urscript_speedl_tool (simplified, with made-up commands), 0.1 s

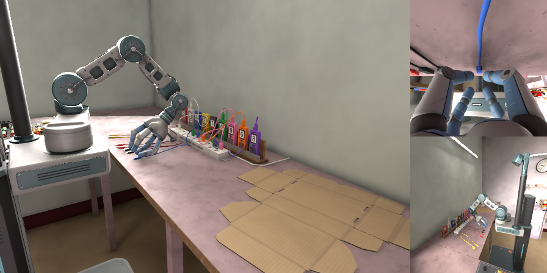R -274 377 1026, -64 66 -40, -2 -53 -85, 32, tips 0 -25 157, 25 0 158, 0 26 157, -26 0 157. Base. Camera 416, 0 30 95, 100 -1 0

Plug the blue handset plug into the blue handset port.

speedl(in_tool([0.019, -0.022, 0.024, -0.04, -0.06, 0.01]), a=5)
rq_move(205)
set_thumb([0.000, 0.000, 0.000])
set_index([0.000, 0.000, 0.000])
set_middle([0.000, 0.000, 0.000])
set_ring([0.000, 0.000, 0.000])
set_base([0.000, 0.000, 0.00])
